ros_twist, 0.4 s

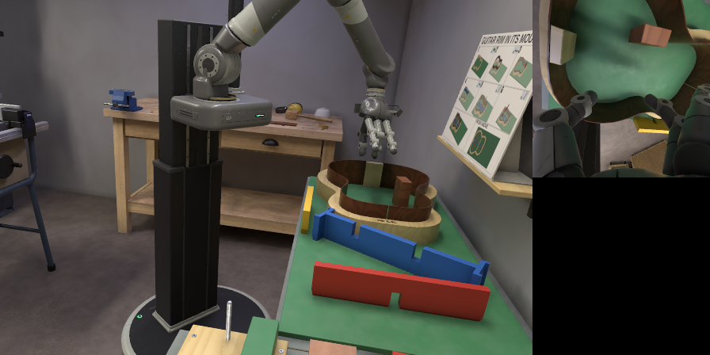R 397 388 1027, 14 -16 -98, 80 -57 21, 81, tips 0 -53 176, 30 122 159, 0 51 178, -30 124 157. Base. Camera 1114 -776 1346, -68 66 -32, 68 73 7

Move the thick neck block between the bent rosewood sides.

twist: {linear: {x: 0.177, y: 0.050, z: -0.037}, angular: {x: -0.14, y: 0.02, z: -0.27}}
gripper: {position: 0.082}
thumb: {thumb_x: 0.000, thumb_y: 0.000, thumb_z: 0.000}
index: {index_x: 0.000, index_y: 0.000, index_z: 0.000}
middle: {middle_x: 0.000, middle_y: 0.000, middle_z: 0.000}
ring: {ring_x: 0.000, ring_y: 0.000, ring_z: 0.000}
cmd_vel: {linear: {x: 0.000, y: 0.000}, angular: {z: 0.000}}
